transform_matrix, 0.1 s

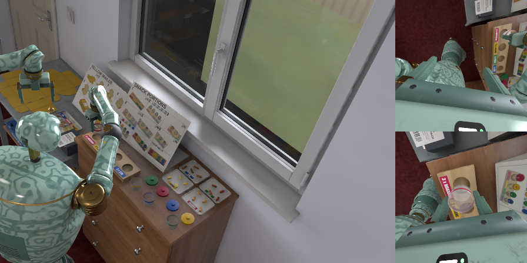R 581 34 1047, -2 0 -100, 88 -47 -1, 55. L 339 176 1331, 0 0 -100, 61 -79 0, 110. Base. Camera -742 -743 2404, 74 15 -65, 32 -93 16
right matrix: 0.466 0.885 -0.018 0.581 0.885 -0.466 -0.002 0.034 -0.010 -0.015 -1.000 1.047; gripper: 0.055
left matrix: 0.792 0.611 -0.001 0.339 0.611 -0.792 -0.002 0.176 -0.002 0.001 -1.000 1.331; gripper: 0.110
base: 0.000 0.000 0.000

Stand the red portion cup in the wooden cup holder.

right matrix: 0.466 0.885 -0.005 0.585 0.885 -0.466 0.000 0.041 -0.002 -0.005 -1.000 1.044; gripper: 0.052
left matrix: 0.792 0.611 -0.001 0.339 0.611 -0.792 -0.002 0.175 -0.002 0.001 -1.000 1.331
